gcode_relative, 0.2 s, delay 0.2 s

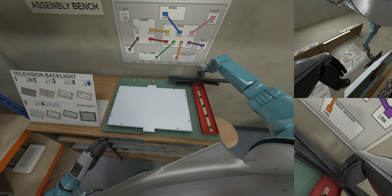R 542 -563 91, 0 0 -100, 90 -44 0, 17, tips 16 31 125, 21 63 126, 4 63 125. L 302 97 112, 56 -66 -50, -33 38 -87, 18, tips 15 -31 124, 21 -64 125, 4 -63 125. Base. Head -20 52. Camera 115 -26 613, 58 -21 -79, -34 -94 0

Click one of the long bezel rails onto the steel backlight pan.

T1 G91 G1 X-11.5 Y25.3 Z9.9 A0.0 B0.0 C0.2 S0.1
T1 M100 (thumb) -0.2 -0.9 1.0
T1 M100 (middle) -0.1 -1.3 -0.6
T2 G91 G1 X0.0 Y0.0 Z0.0 A0.0 B0.0 C0.0 S17.3
